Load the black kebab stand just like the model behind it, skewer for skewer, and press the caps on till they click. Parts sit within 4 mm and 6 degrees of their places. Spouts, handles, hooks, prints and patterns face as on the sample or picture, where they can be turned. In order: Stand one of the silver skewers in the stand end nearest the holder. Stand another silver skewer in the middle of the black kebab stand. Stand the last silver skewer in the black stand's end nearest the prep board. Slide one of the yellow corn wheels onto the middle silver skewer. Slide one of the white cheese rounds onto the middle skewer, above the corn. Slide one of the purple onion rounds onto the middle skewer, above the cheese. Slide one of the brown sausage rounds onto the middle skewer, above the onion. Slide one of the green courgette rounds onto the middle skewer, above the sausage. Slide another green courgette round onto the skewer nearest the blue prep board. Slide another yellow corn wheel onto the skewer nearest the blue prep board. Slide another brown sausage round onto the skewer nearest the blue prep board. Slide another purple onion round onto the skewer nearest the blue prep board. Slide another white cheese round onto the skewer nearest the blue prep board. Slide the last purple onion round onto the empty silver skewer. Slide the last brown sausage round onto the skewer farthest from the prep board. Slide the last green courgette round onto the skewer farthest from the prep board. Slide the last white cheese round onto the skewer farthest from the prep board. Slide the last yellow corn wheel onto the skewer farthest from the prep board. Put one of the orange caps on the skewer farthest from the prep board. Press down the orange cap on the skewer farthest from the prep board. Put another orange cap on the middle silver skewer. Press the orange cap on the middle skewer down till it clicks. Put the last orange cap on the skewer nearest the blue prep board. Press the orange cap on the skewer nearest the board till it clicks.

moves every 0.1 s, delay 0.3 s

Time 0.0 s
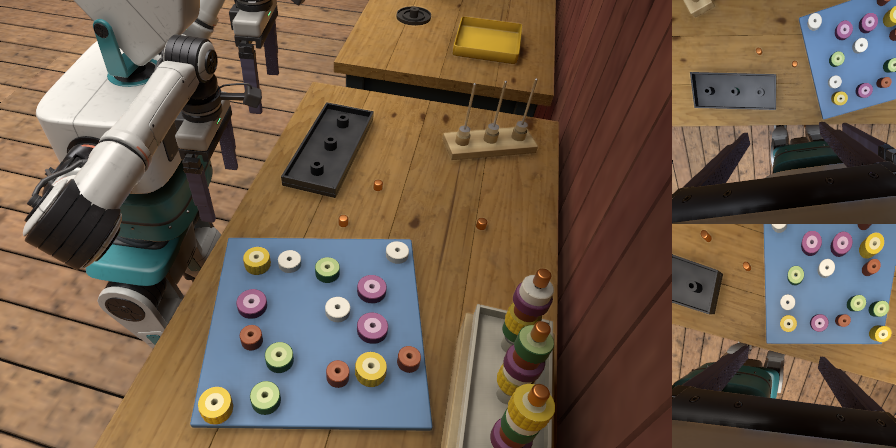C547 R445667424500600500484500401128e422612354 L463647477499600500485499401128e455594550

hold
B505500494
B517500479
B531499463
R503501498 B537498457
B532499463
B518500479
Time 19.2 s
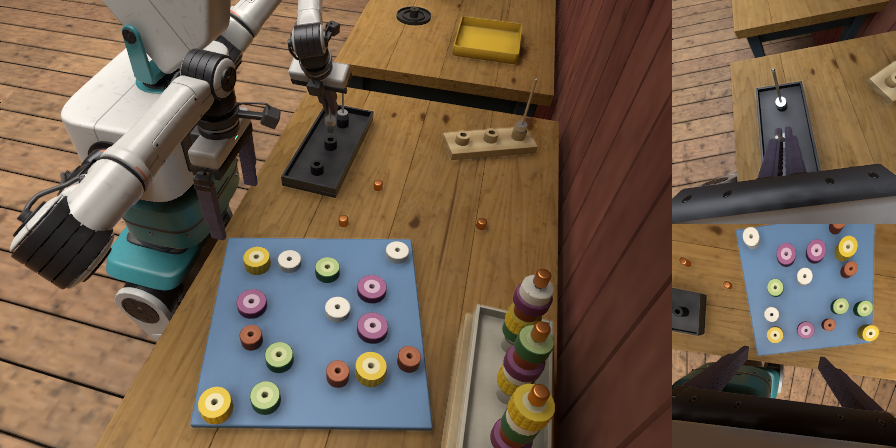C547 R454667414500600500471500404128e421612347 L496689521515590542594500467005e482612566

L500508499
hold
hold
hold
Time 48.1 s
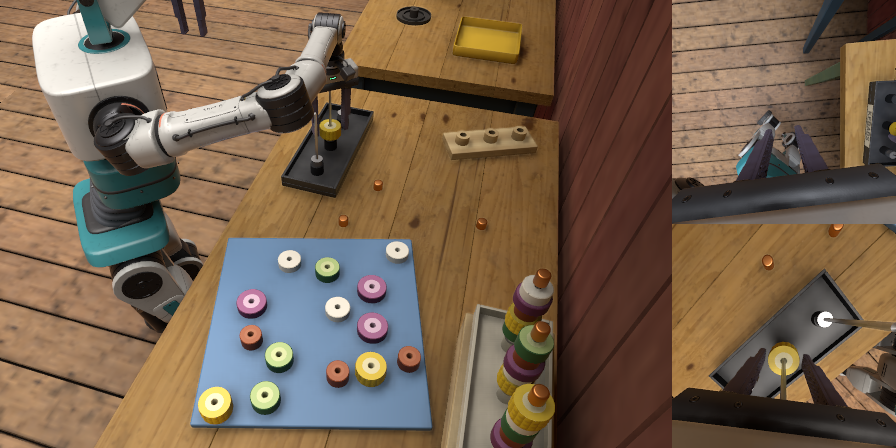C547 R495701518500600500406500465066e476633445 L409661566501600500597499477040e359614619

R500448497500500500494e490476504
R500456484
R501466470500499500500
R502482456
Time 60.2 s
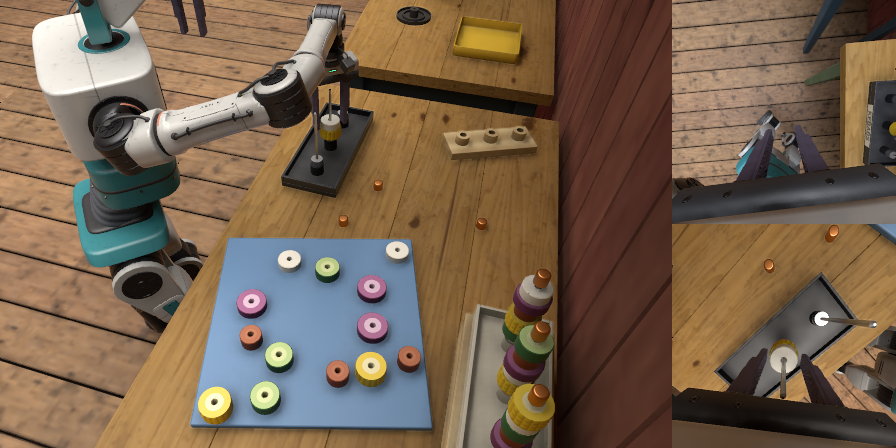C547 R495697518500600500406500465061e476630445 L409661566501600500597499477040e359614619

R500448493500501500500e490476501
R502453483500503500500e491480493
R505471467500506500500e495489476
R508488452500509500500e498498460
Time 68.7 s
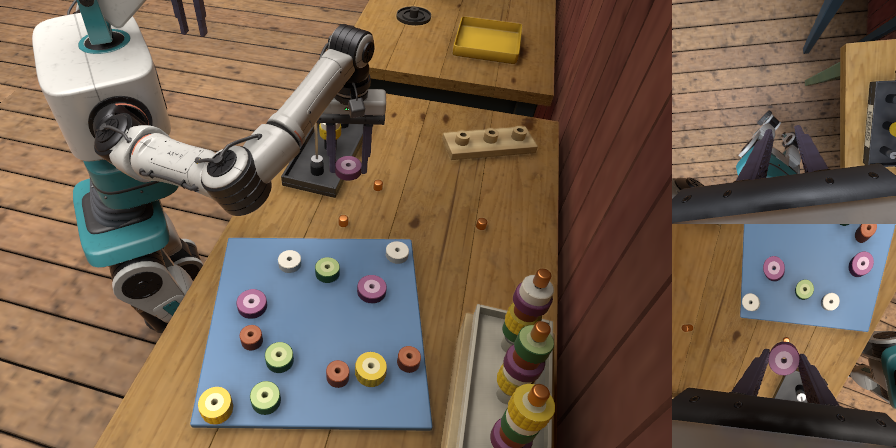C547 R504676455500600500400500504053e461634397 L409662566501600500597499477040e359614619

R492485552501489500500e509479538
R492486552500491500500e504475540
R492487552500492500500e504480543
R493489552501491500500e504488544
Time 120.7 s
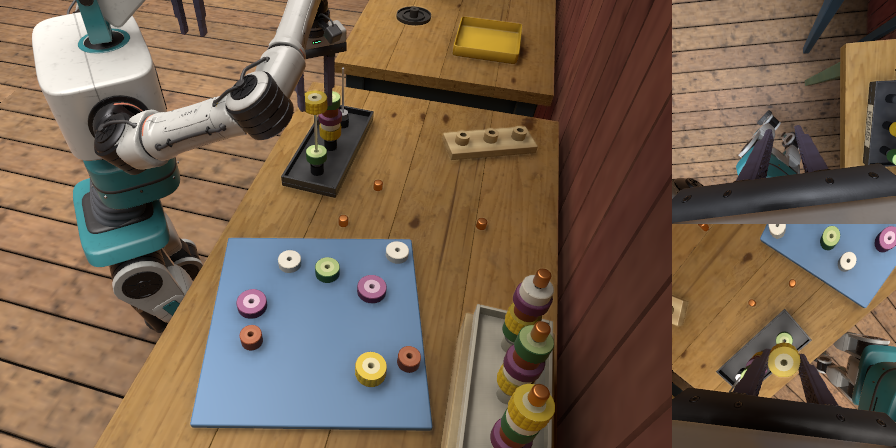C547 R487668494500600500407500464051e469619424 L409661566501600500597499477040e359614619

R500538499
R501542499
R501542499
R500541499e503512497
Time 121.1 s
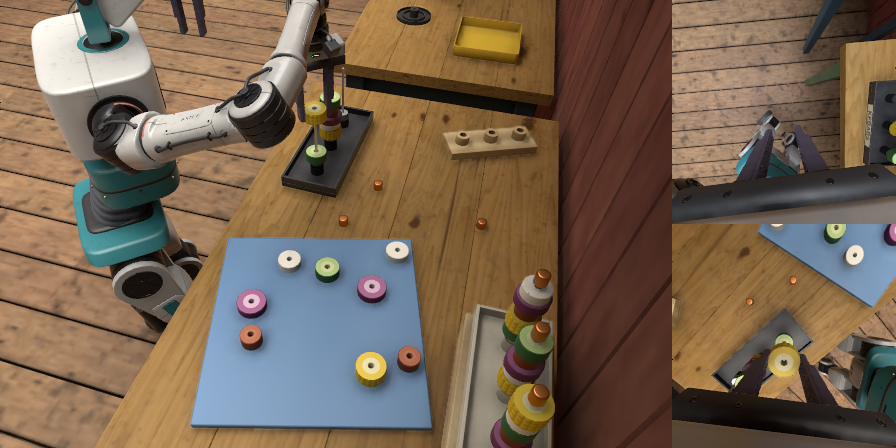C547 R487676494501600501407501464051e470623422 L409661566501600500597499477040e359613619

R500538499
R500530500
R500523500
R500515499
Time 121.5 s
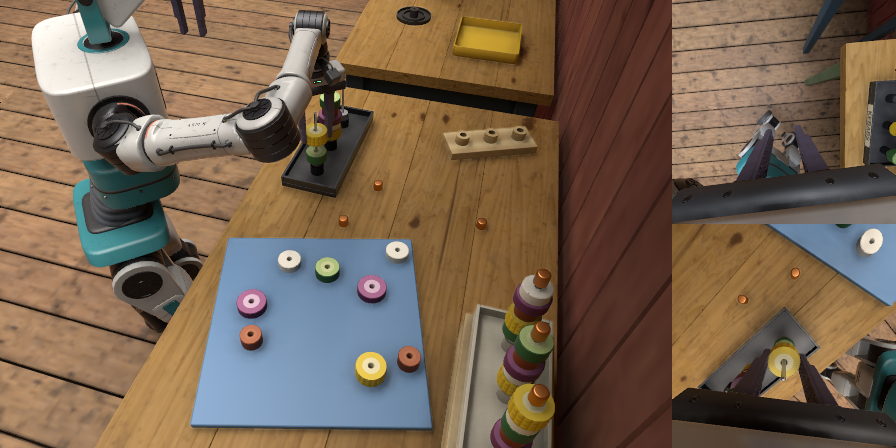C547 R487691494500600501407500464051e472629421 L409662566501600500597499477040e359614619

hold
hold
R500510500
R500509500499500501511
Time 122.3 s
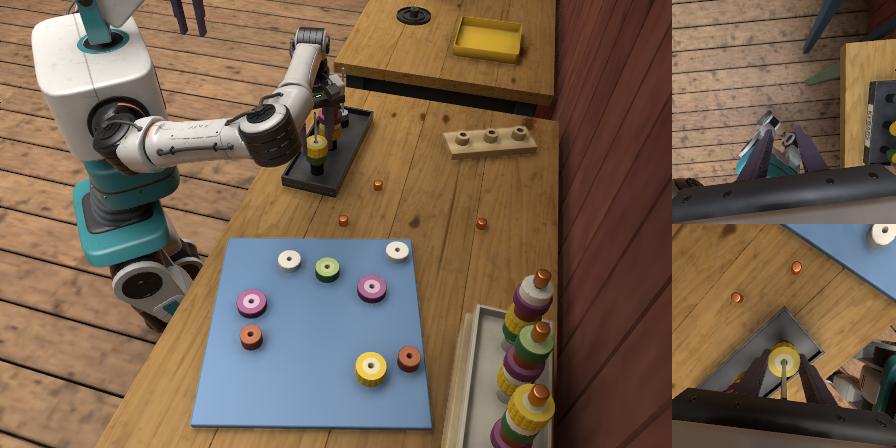C547 R487698494500600500407500465051e472631421 L409661566501600500597499477040e359614619

hold
R500497500
R500488500
R500476500
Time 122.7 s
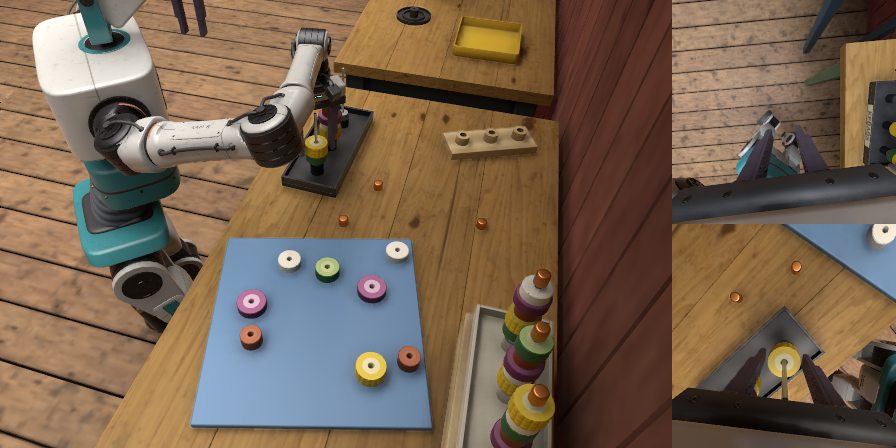C547 R487699494500600500407500464066e472631421 L409661566501600500597499477040e359614619

R500461500
R500450499500500500494
R500447494
R500452486e490481495
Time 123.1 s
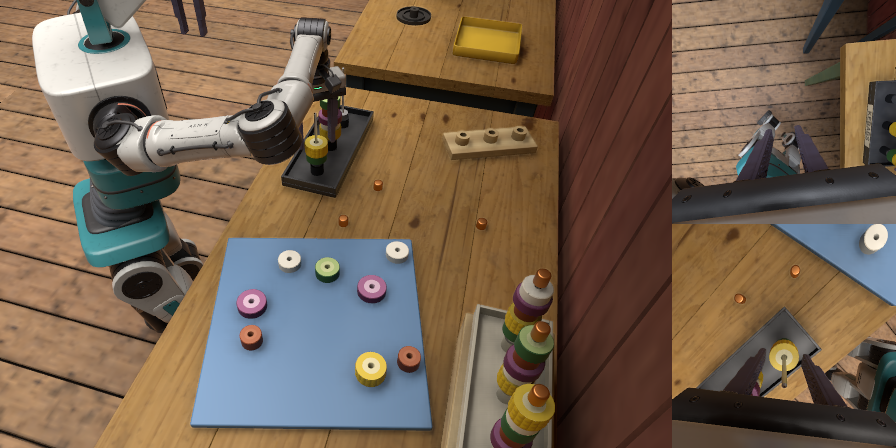C547 R487691494500600500407500464066e472629421 L409661566501600500597499477040e359614619

R499471469
R499492453500500500494
R500508446
R500518447499500500497
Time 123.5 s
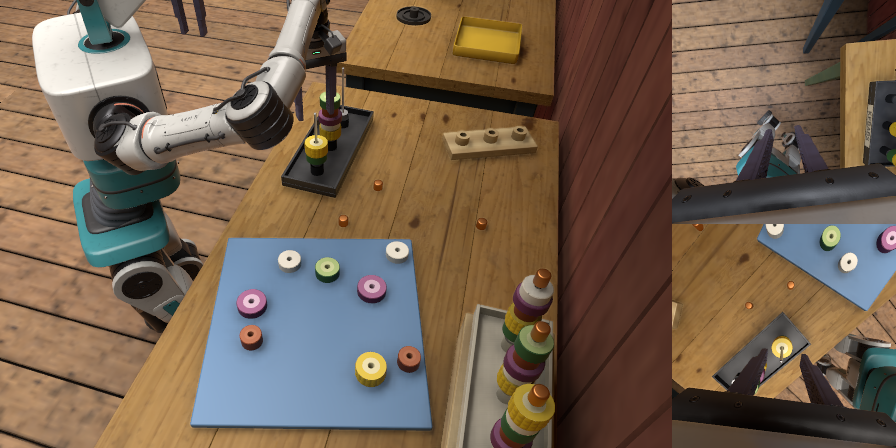C547 R487669490500600501407500464060e469622420 L409662566501600500597499477040e359614619

R500525451
R500529452
R500530452
R499530453
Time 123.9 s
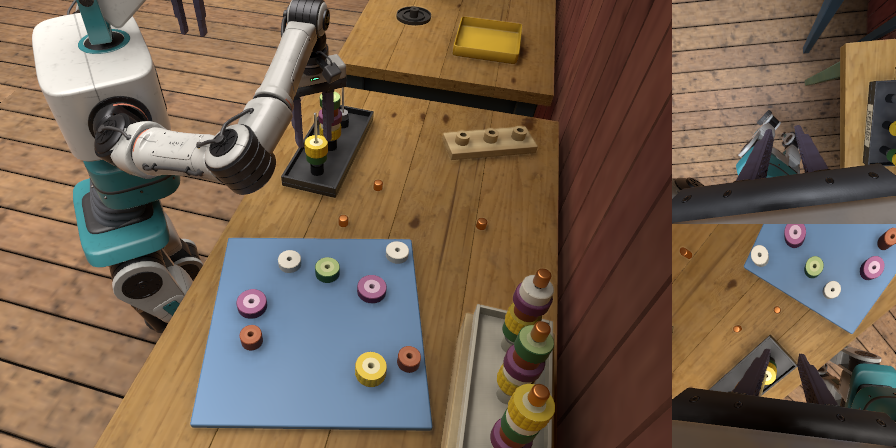C547 R487674467500600501407500464051e462628402 L409661566501600500597499477040e359614619

R499529453
R500527452
R499521449
R496514448
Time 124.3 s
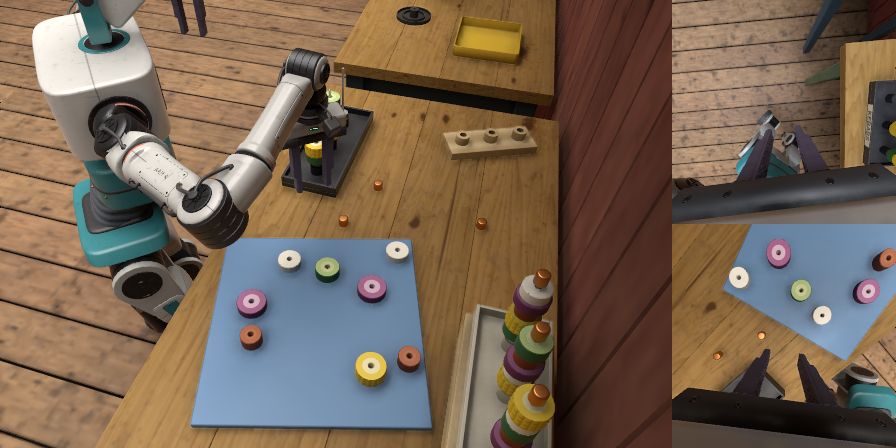C547 R486687446500600500407500464051e452641386 L409661566501600500597499477040e359614619

R489508448
R481505449e461527484
R476503450e459525486
R474503451e455515488
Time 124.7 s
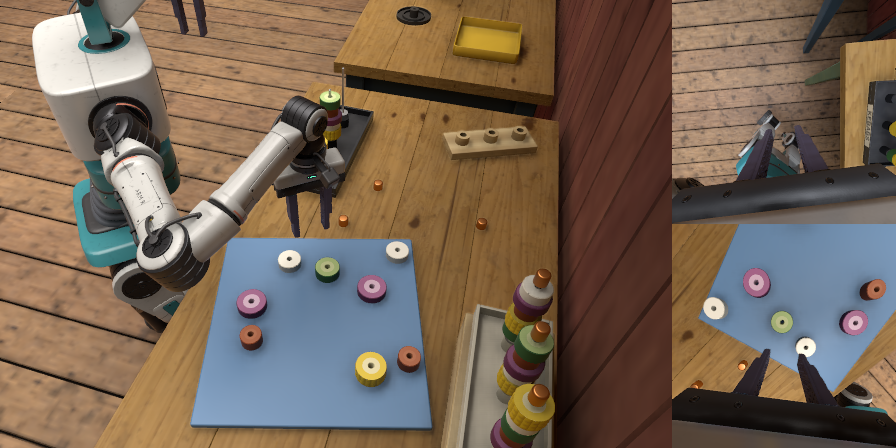C547 R486695427500600501407500464051e437652374 L409661566501600500597499477040e359614619

R473503451e450505489
R473503452e449498492
R473504452e451492496
R474506453e452487499
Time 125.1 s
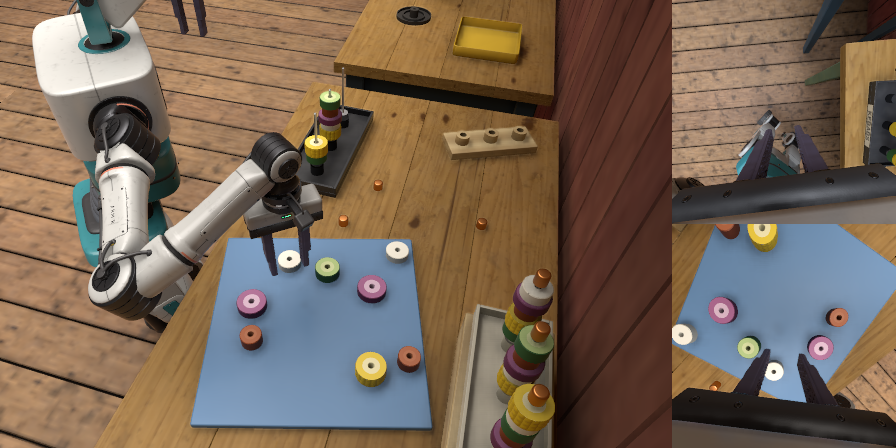C547 R474697402500600501407501464051e418662368 L409661566501600500597499477040e359614619

R478510460e455482501
R483513469e465480503
R491513483e479486503
R497511494e490493501
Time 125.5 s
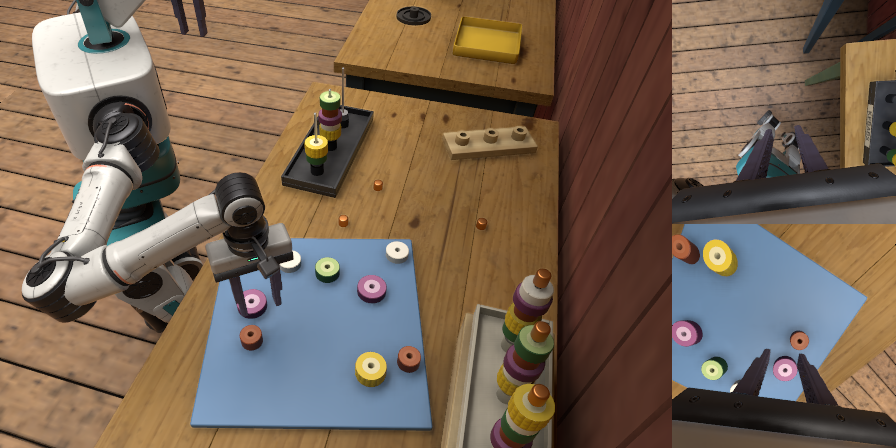C547 R464699384500600500407500464051e396659366 L409662566501600500597499477040e359614619

R499508499e496494501
R500504500e498491501
R500502500
hold
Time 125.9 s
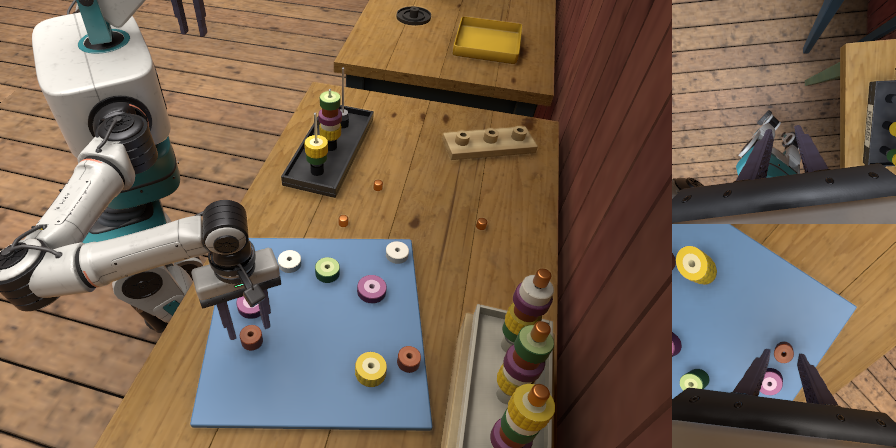C547 R459704375500600500407500464051e386653367 L409661566501600500597499477040e359614619

hold
hold
R500509500
R500518500
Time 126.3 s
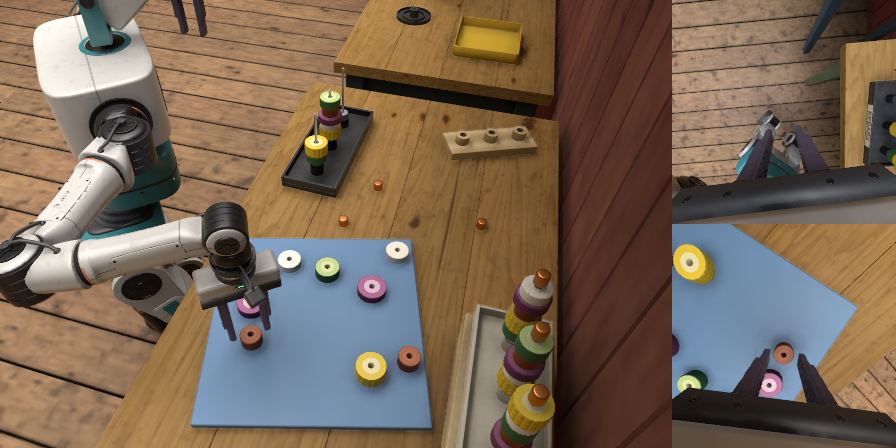C547 R459705375500600500407500464051e385651367 L409661566501600500597499477040e359614619

R500520500
R500517500
R500510500
hold
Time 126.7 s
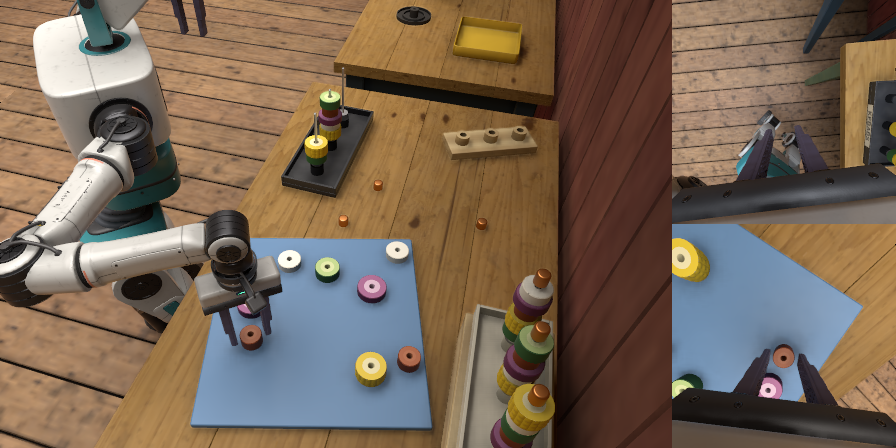C547 R459709375500600500406500465051e385651367 L409661566501600500597499477040e359614619

hold
R500500501500500500497
R500501500500500500496
R500501500
R500500500500500500497
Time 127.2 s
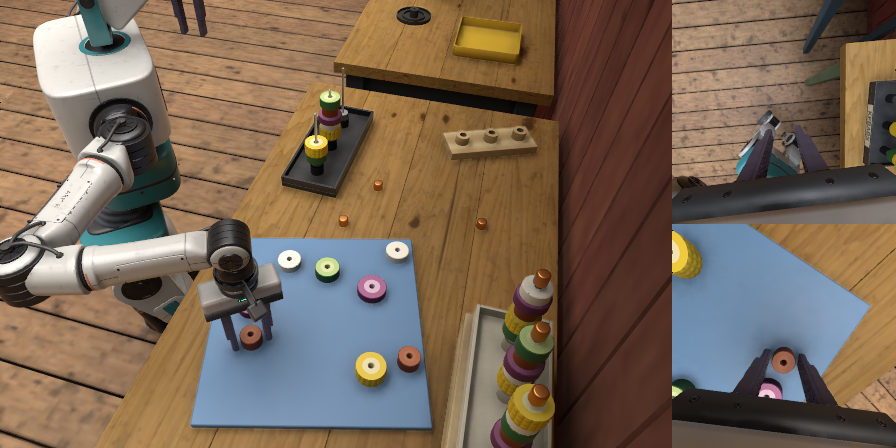C547 R459714375500600500407500465051e384651368 L409661566501600500597499477040e359614619

hold
R500500500500500500497
hold
R500500500500500500497
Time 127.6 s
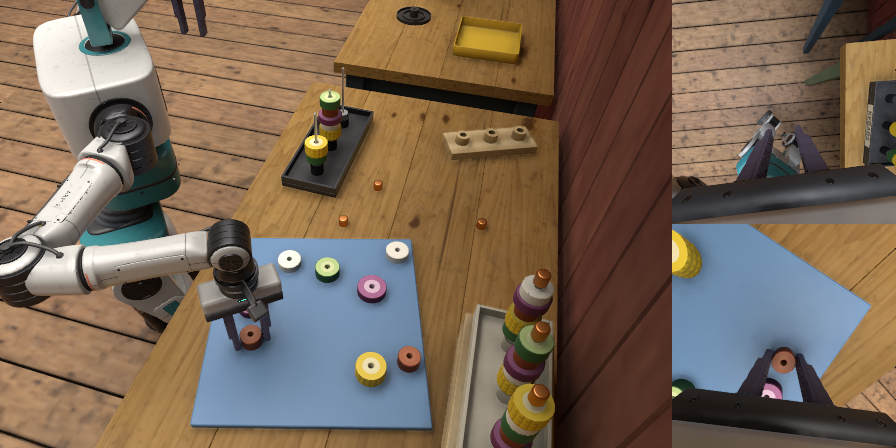C547 R459714375500600500407500464044e384651368 L409661566501600500597499477040e359614619

hold
hold
R500500500500500500497
hold
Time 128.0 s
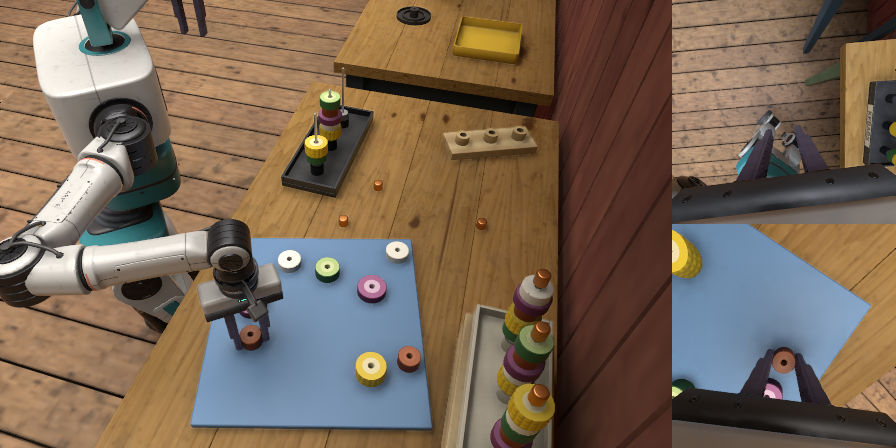C547 R459714375500600500407500464039e384651368 L409661566501600500597499477040e359614619

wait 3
R500499500
R500497500
R500488500
R502477503e504500499
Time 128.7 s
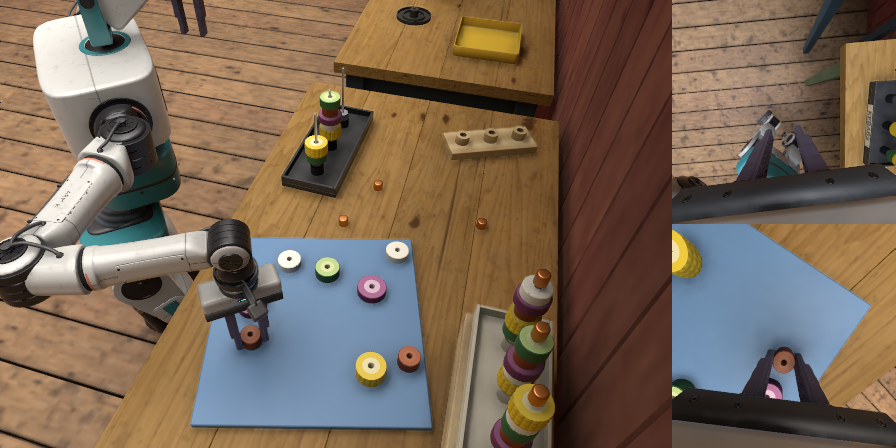C547 R459714375500600500407500464037e384651368 L409661566501600500597499477040e359614619

R509471514e515491498
R517470528e524484497
R524480539e534490496
R527490545
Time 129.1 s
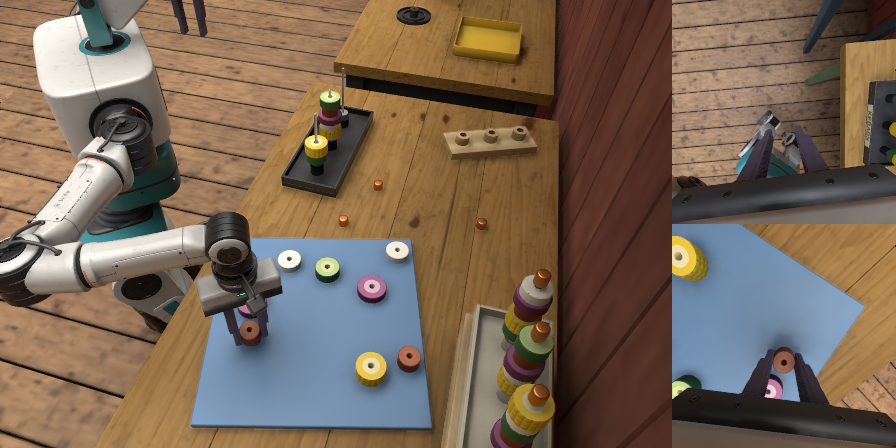C547 R459709376500600500406500465037e385651367 L409662566501600500597499477040e359614619

R529495546
R529496546
R529496547
R528496547
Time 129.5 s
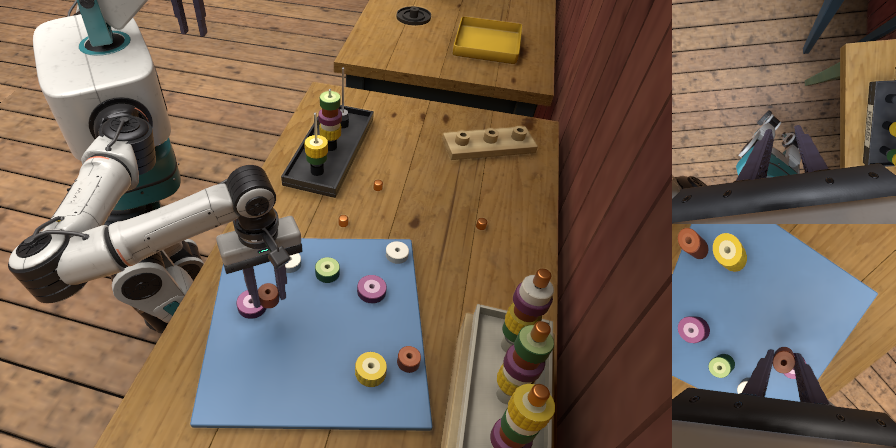C547 R469699391500600499407500465037e400646366 L409661566501600500597499477040e359614619

R526496548
R523495549
R515493551
R507489552
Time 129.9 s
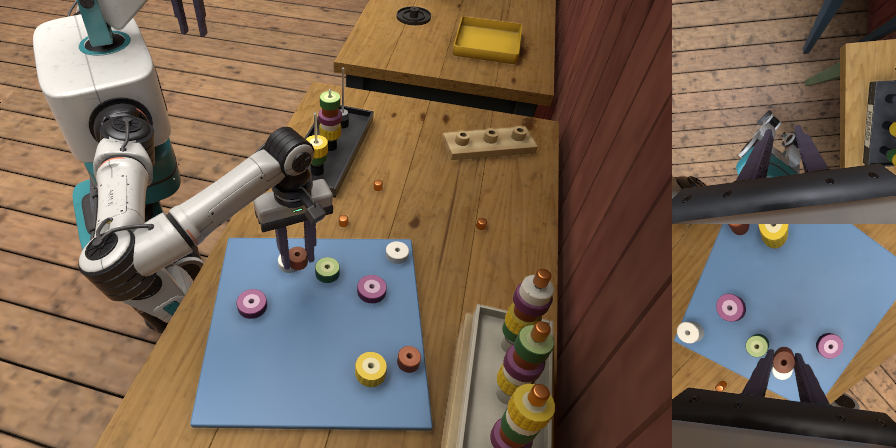C547 R481698411500600499407499465037e423649369 L409662566501600500597499477040e359614619

R502483550e541504528 Le499500500
R499477548e537495530 Le499500500
R498472547e533484532
R499471547e529476532
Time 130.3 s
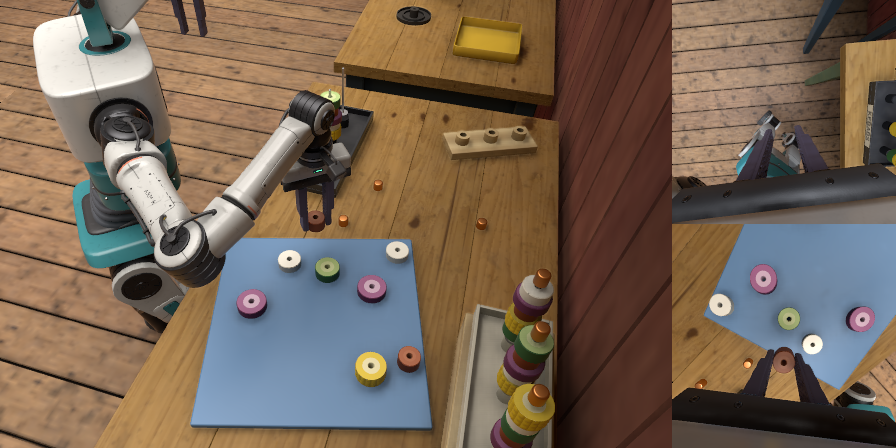C547 R488694433500600499406499465037e445654379 L409662566501600500597499477040e359614619

R499470546e525471534
R498471546e522472536
R498471546e519473538
R499472547e513467538
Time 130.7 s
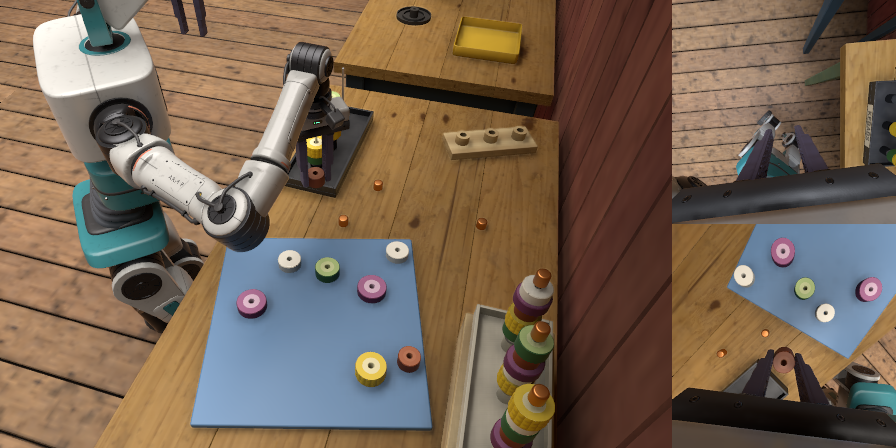C547 R488683454500600499406500465037e460648393 L409661566501600500597499477040e359614619

R499474548e506462536
R498477547e501461537
R499487541e498468531
R500497533e497477523
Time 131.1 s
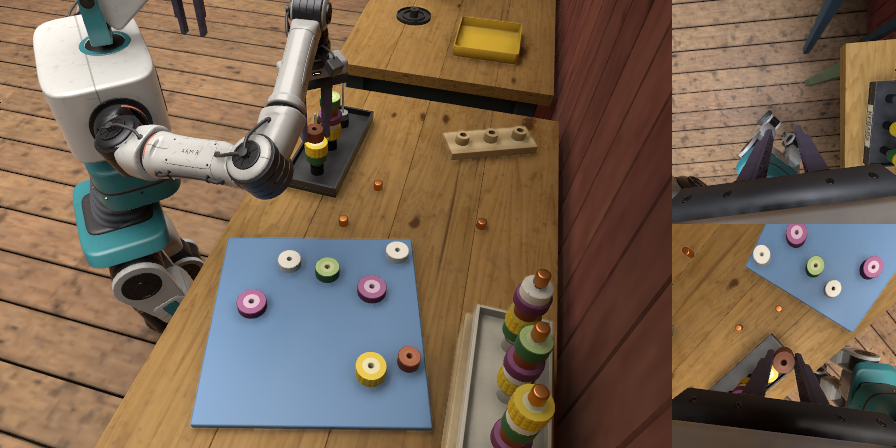C547 R488670475500600499407499464037e469635410 L409662566501600500597499477040e359614619

R500505518e498490511
R500509506e500500501
R500507501
R500504500501500500500
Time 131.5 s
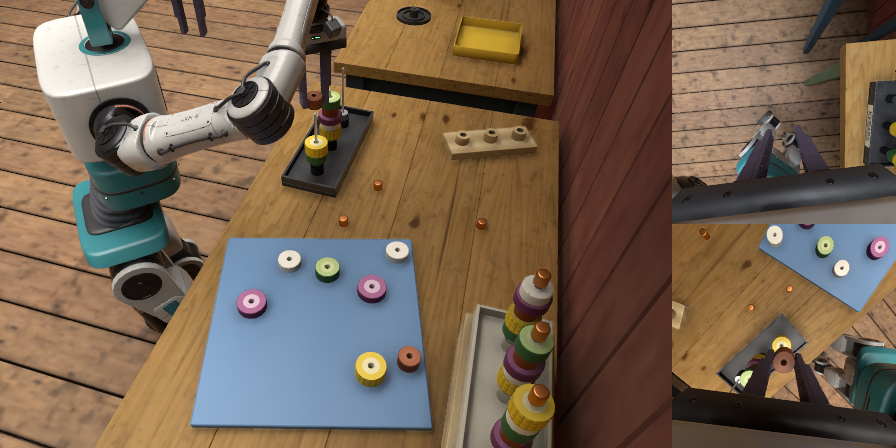C547 R487664493500600499406499465037e469620424 L409661566501600500597499477040e359614619

R500502500
hold
hold
R501507499
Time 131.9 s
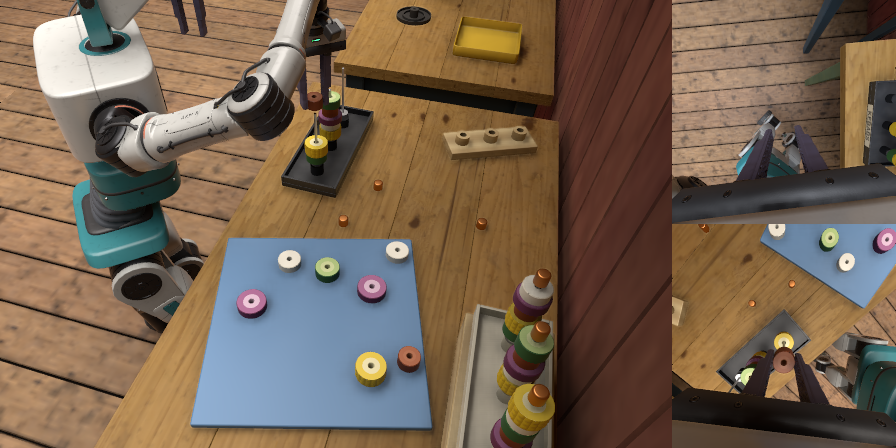C547 R487667494500600500407500465037e469620425 L409661566501600500597499477040e359614619

R501514499
R500518499
R500521500
R500526500
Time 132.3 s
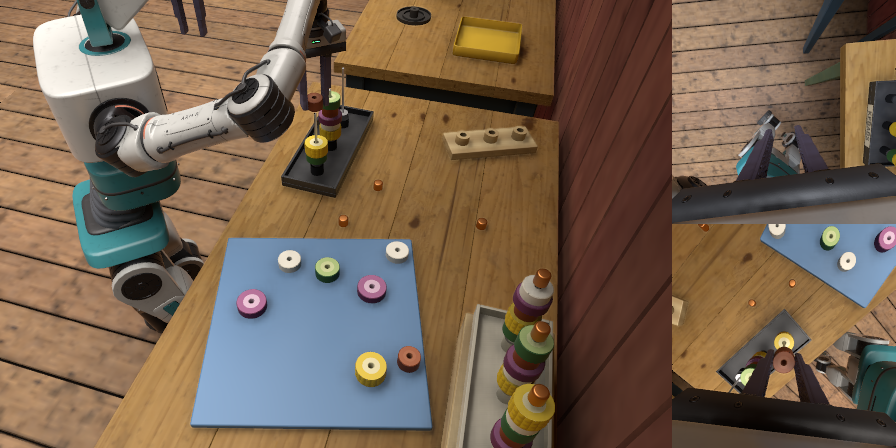C547 R487668494500600500406500465037e469621424 L409661566501600500597499477040e359614619

R500532500
R500534500
R500532500
R500526500
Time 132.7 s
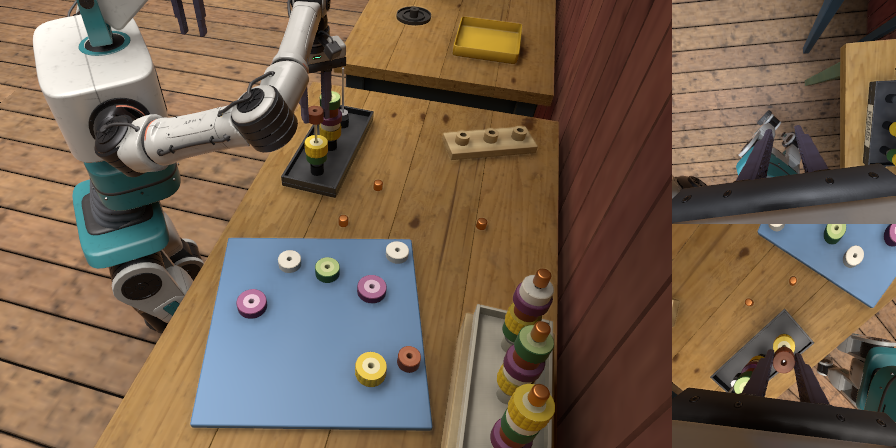C547 R487677494500600500406500465037e470625422 L409661566501600500597499477040e359614619

R500518500e501504498
R501509500
R500505500
hold
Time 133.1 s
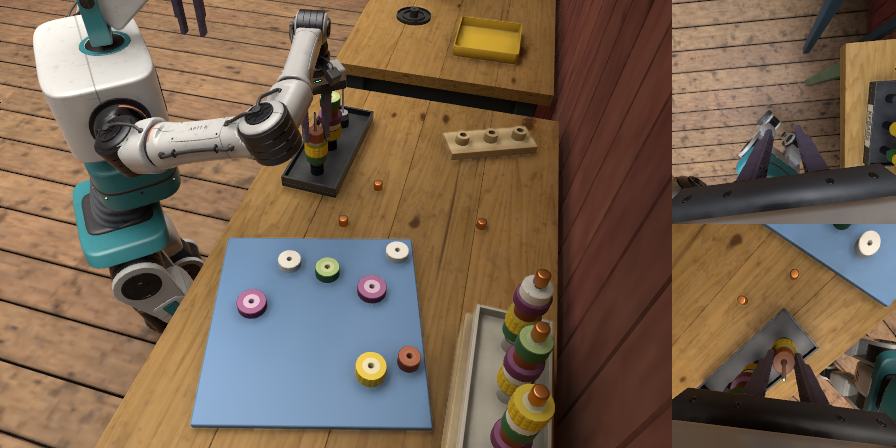C547 R487690494500600500406500465037e472631421 L409662566501600500597499477040e359614619

hold
R501502499500500500511
R501501499500500500516
R501500500
R500500500
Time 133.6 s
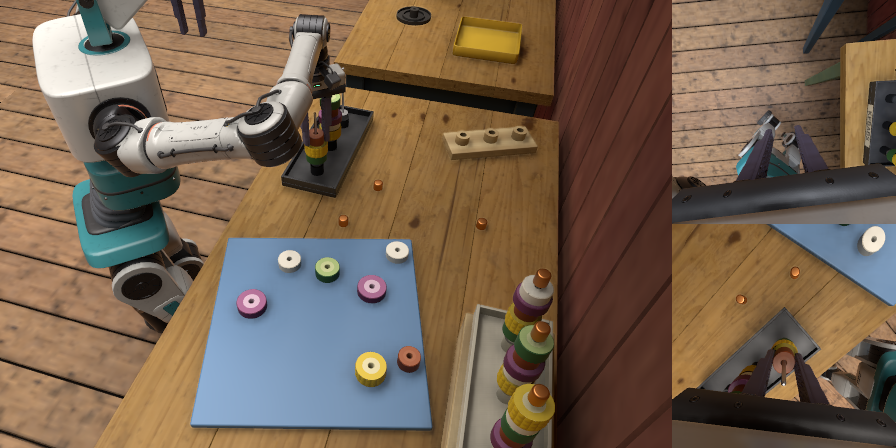C547 R487691494500600500406500465037e472631421 L409662566501600500597499477040e359614619

hold
R500497500
R500488500
R500476500
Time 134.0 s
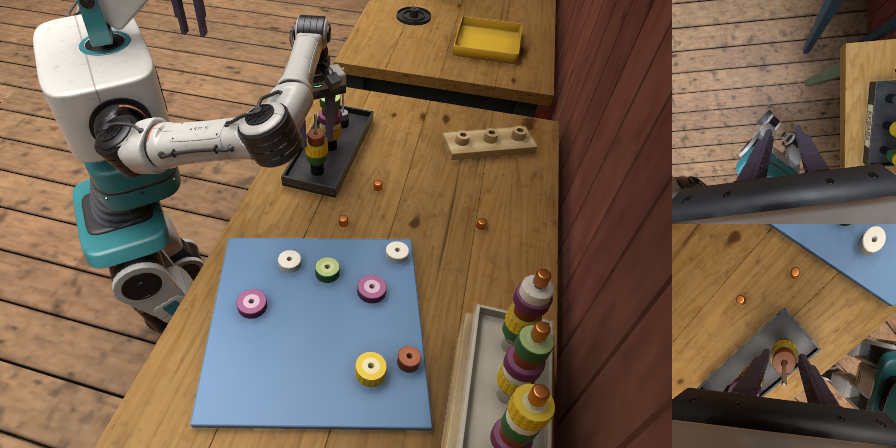C547 R487692494500600500406500465053e472631420 L409662566501600500597499477040e359614619

R500462500
R499453497500500500515
R497457483
R495470466
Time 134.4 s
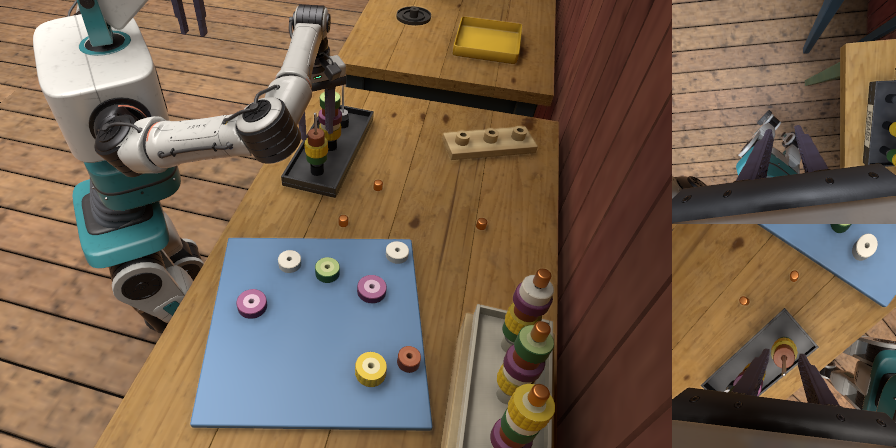C547 R487684494500600500406500465053e471629421 L409661566501600500597499477040e359614619

R494489454e486503463
R493506449e483512456
R493518449
R493523450
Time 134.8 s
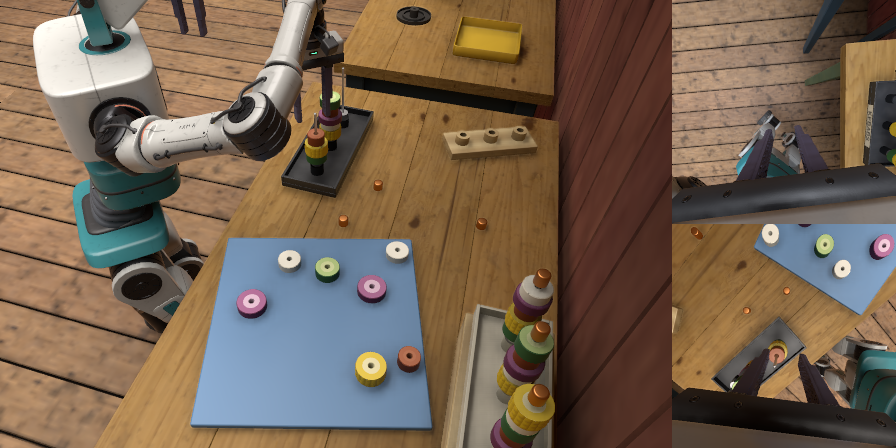C547 R486669487500600501406501465053e468624416 L409662566501600500597499477040e359614619

R493527452
R493528453
R493528453
R493528453
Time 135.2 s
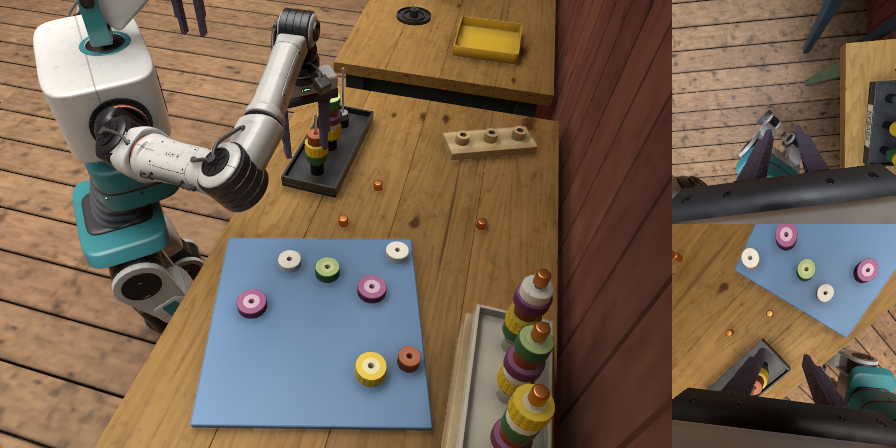C547 R483676462501600501406501465068e460632397 L409661566501600500597499477040e359614619

R493528453
R493525452
R490518451
R487512450
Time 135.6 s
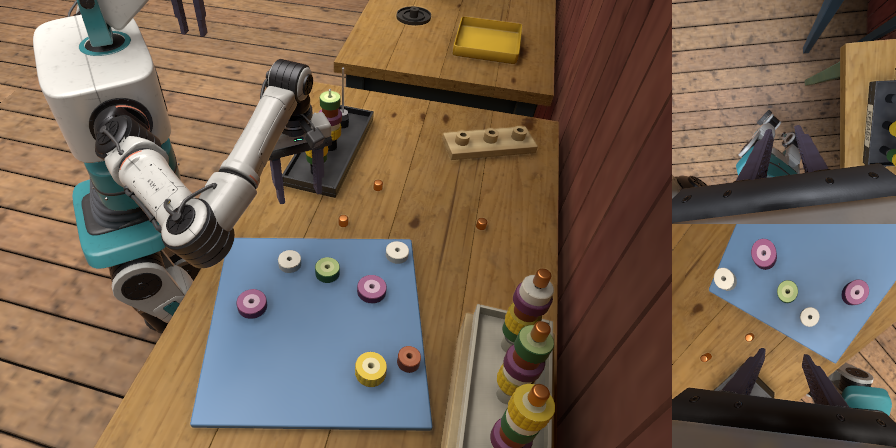C547 R479689441500600501406501465068e447646381 L409661566501600500597499477040e359614619

R481508451
R474505452e450516487
R470504453e446508490
R469506456e444500494
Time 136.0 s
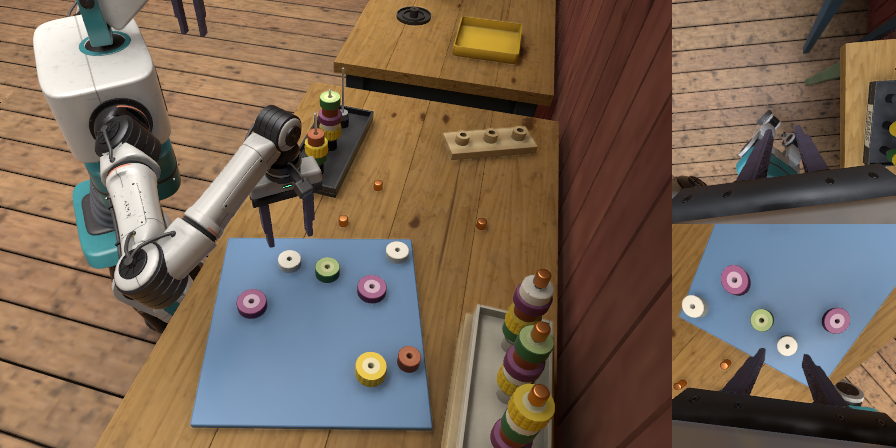C547 R474696420500600501406501465068e429658371 L409661566501600500597499477040e359614619

R474510464e450496498
R481514473e459491501
R490514485e473490501
R496510494499500500500e488492501
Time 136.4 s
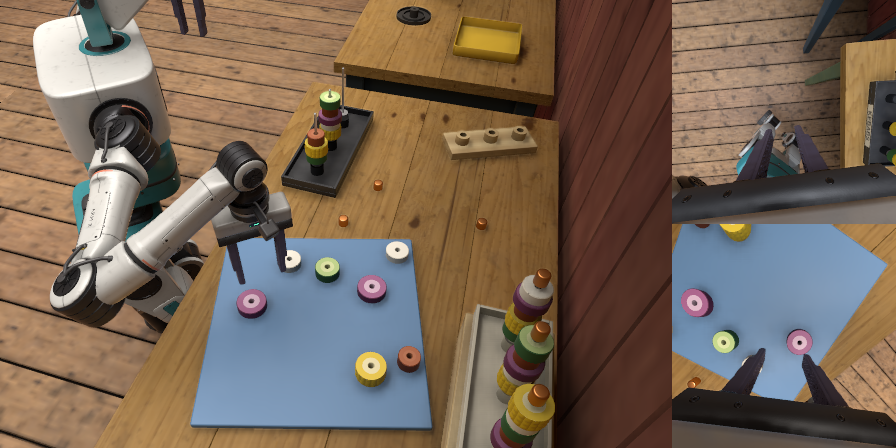C547 R461699400500600501406501465068e405663366 L409661566501600500597499477040e359614619

R499507499e496492501
R500504500e496491500
Re498495500
hold
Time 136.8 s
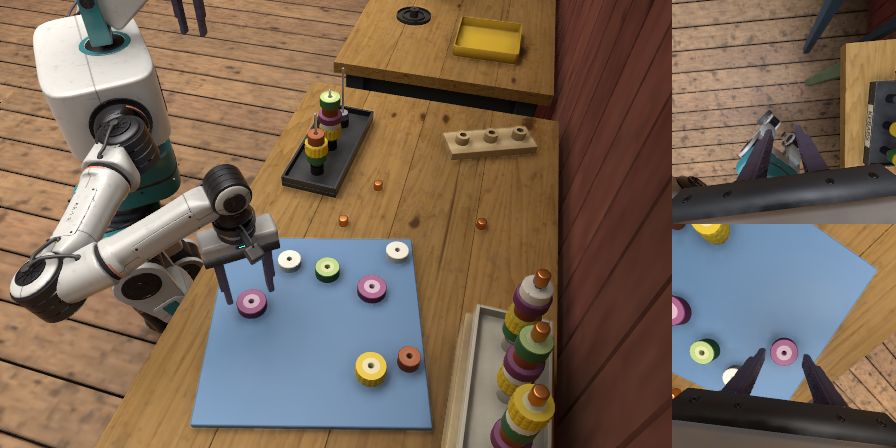C547 R457704394500600500407500465068e391660366 L409662566501600500597499477040e359614619

hold
hold
R500510501e498494501
R500519501e494489501
R500521501e494490500
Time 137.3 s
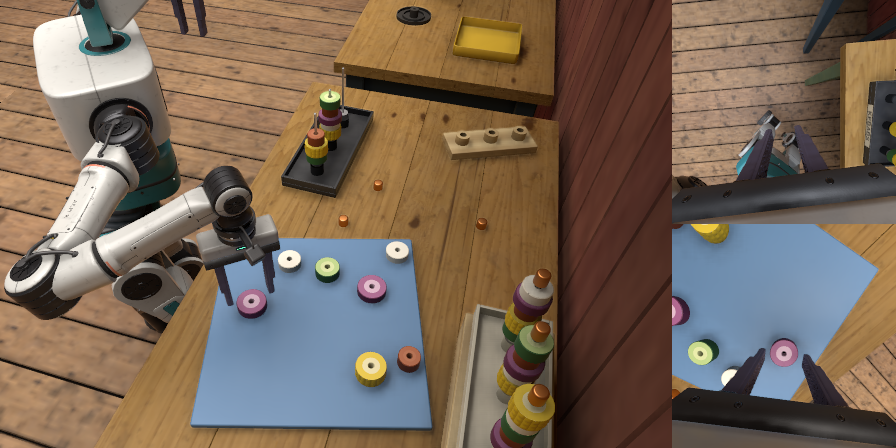C547 R457705394500600500406500465068e390658366 L409661566501600500597499477040e359614619

R500518500e496496500
R500510500e498502501
Re499502500
R500500500
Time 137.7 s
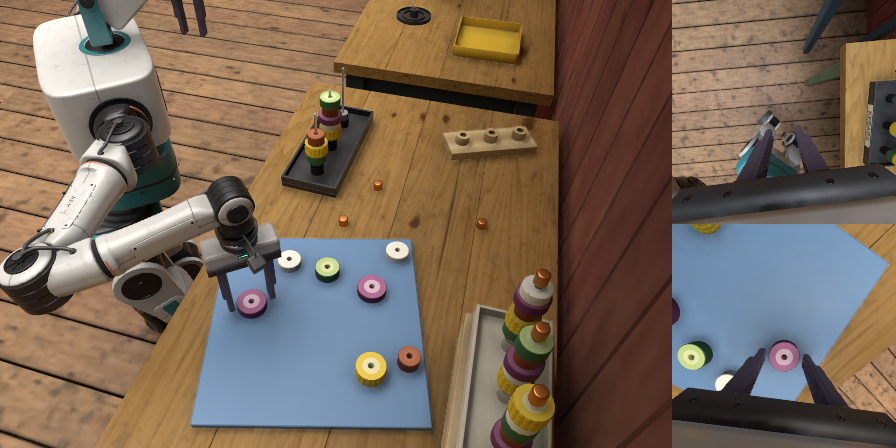C547 R457711395500600500406500465068e389654367 L409662566501600500597499477040e359614619

R500500500500500500497
hold
hold
R500500500500500500497
